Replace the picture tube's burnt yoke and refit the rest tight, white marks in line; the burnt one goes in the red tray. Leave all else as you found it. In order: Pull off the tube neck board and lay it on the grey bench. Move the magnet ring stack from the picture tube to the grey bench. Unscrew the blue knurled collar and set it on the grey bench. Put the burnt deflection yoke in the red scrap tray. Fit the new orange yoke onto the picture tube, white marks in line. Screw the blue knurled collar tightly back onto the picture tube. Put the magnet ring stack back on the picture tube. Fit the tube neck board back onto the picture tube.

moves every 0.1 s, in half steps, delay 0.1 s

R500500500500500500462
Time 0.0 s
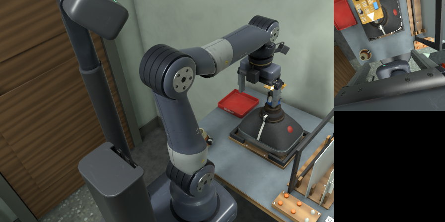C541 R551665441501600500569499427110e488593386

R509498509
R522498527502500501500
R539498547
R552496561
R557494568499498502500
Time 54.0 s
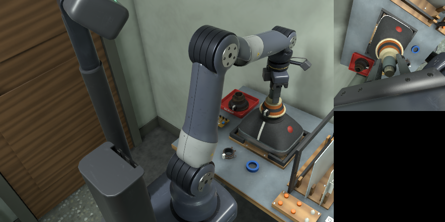C541 R572690464500600500496500400037e515598412

R499518497
R501506498
hold
hold
R501498498500500500500
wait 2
R498498499
R498500499500500500517
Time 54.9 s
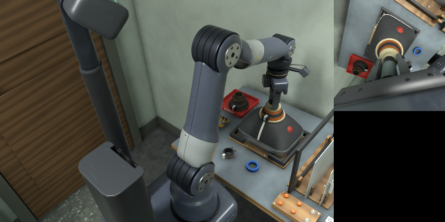C541 R572693464500600500497500400037e516598412

hold
hold
hold
R501492498500498500500
R499474497500492500500
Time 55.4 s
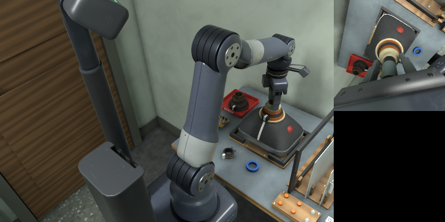C541 R572693464500600500497500400054e516598412

R499454497500486500500
R500436500500478500500
R500426500500472500500
R499422497500470500500
R494428490502470501500
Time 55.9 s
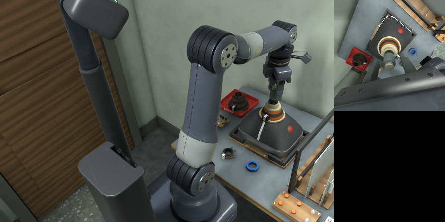C541 R572678464500600500515500401054e512596408

R481444472502472501500
R466468449500472500500
R452494428500472500500
R447524423500472500505
R453552431500470500500
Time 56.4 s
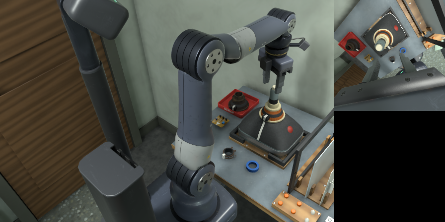C541 R563669452500600501541501409054e500593396

R461574444500470500500
R471588456500472500500
R476594463500472500500
R477594466500472500500
R477594466498472499500
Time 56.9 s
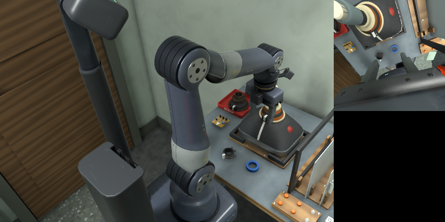C541 R554692439500600501565501424059e496593393

R477596466498472499500
R480596469500472500500
R483600476500470500500
R489592483500474500500
R494576490500480500500
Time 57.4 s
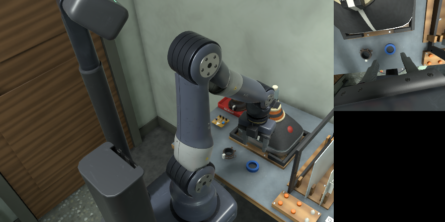C541 R549718432500600500583500445059e508594401

R497552496500486500500
R500524500
hold
hold
hold
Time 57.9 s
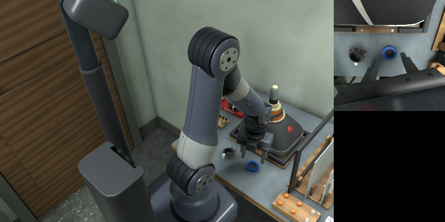C541 R548728431500600500588500452059e514596406

hold
R500520500
R500540500
R501546498
R501542498
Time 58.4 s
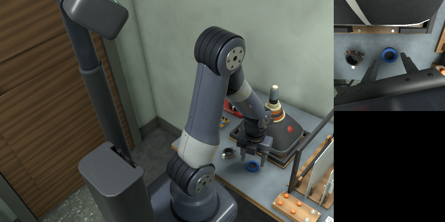C541 R548735431500600500588500452059e520599411

R500532500
R500520500
R501510498
R501502498
hold
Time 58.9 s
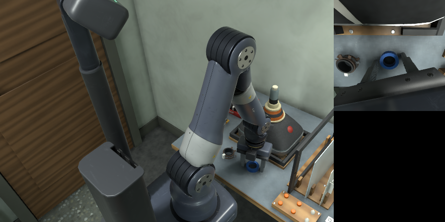C541 R548740431500600500588500452059e525602414

R500498500501500498473
hold
hold
hold
hold
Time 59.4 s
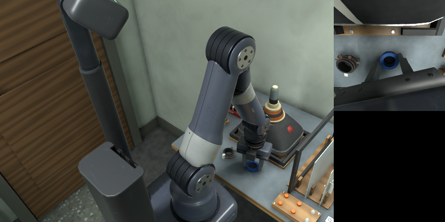C541 R548740431500600500588500452045e525602414

hold
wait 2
R500474500
R500444500500498500500
R501420503502488501500
R505404507502476501500
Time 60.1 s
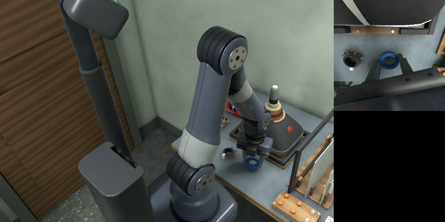C541 R548729432500600501589500455045e515597407

R511398514499468502500
R514400521499462502500
R520404526500462500500
R523404530500462500500
R524404532500460500500
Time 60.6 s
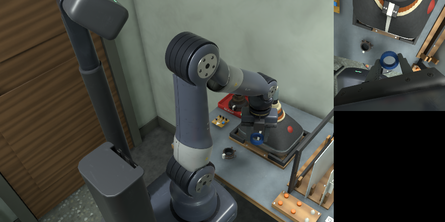C541 R553702437500600500599500486045e500593396

R524404532500460500500
R522406532500462500500
R526404533500462500500
R527412539500462500500
R534422547500462500500
